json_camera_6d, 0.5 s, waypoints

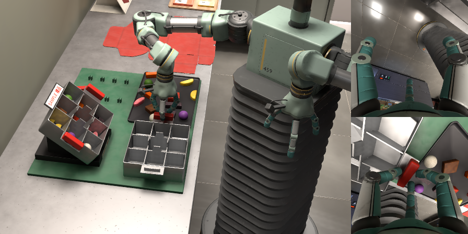R -44 -15 1980, -4 81 59, 10 -58 81, 32, tips 0 -27 146, 17 14 145, -16 14 144. L 336 54 1553, -4 80 59, -76 -41 51, 142, tips 0 82 147, 71 -41 147, -71 -41 147. Base. Camera 1259, 4 -81 -59
{"right": {"position": [-0.044, -0.015, 1.980], "rotation": [-0.994, -0.095, 0.059, 0.104, -0.583, 0.805], "gripper": 0.032, "thumb": [0.000, -0.027, 0.146], "index": [0.017, 0.014, 0.145], "middle": [-0.016, 0.014, 0.144]}, "left": {"position": [0.336, 0.054, 1.553], "rotation": [-0.653, 0.426, -0.627, -0.756, -0.413, 0.507], "gripper": 0.142, "thumb": [0.000, 0.082, 0.147], "index": [0.071, -0.041, 0.147], "middle": [-0.071, -0.041, 0.147]}, "base": [0.000, 0.000, 0.000]}

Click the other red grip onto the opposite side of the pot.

{"right": {"position": [-0.095, -0.070, 1.985], "rotation": [-0.853, -0.341, 0.395, 0.520, -0.493, 0.697], "gripper": 0.038, "thumb": [0.000, -0.027, 0.146], "index": [0.024, 0.014, 0.146], "middle": [-0.023, 0.014, 0.147]}, "left": {"position": [0.336, 0.055, 1.553], "rotation": [-0.653, 0.427, -0.626, -0.756, -0.414, 0.507], "gripper": 0.142, "thumb": [0.000, 0.082, 0.147], "index": [0.071, -0.041, 0.147], "middle": [-0.071, -0.041, 0.147]}, "base": [0.000, 0.000, 0.000]}
